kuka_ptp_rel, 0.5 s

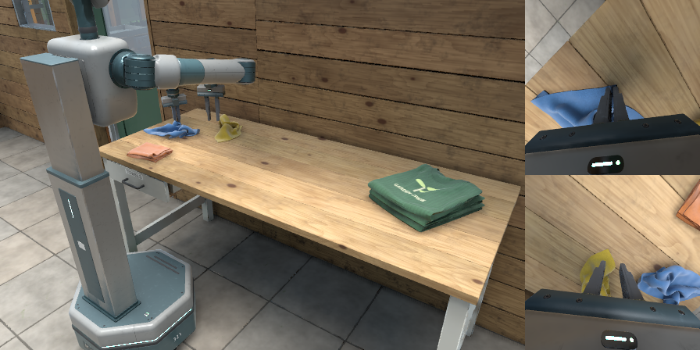R joints 80 20 -93 92 80 -84 46, 609 -45 926, 0 0 -100, -45 89 0, 33. L joints 81 38 -111 85 84 -62 -71, 644 270 816, 1 -1 -100, 86 -52 1, 6. Torso joints 786. Base. Camera -823 -1429 1648, 70 53 -47, 59 -81 -3

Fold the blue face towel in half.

L: PTP_REL {A1 -0.01, A2 0.32, A3 -0.02, A4 0.52, A5 -0.24, A6 0.01, A7 0.26}
L: GRIP(6.9)
